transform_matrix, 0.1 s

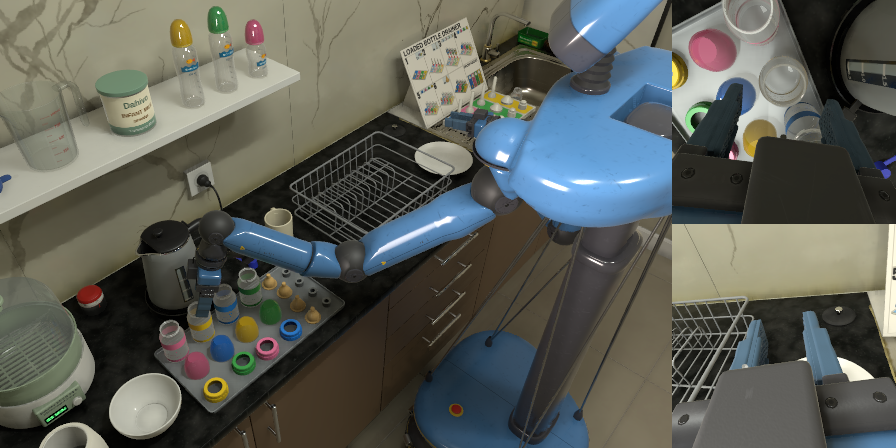R 498 -257 194, 97 20 -12, 20 -98 0, 36. L 514 725 137, 17 24 -95, 82 -57 0, 74. Base. Camera -331 1143 1152, 52 -54 -66, -73 -69 -1
right matrix: 0.118 0.197 0.973 0.498 0.022 -0.980 0.196 -0.257 0.993 -0.002 -0.120 0.194; gripper: 0.036
left matrix: 0.546 0.820 0.172 0.514 0.783 -0.573 0.242 0.725 0.297 0.003 -0.955 0.137; gripper: 0.074
base: 0.000 0.000 0.000

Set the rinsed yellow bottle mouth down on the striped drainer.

left matrix: 0.546 0.820 0.173 0.515 0.783 -0.573 0.242 0.728 0.297 0.003 -0.955 0.130
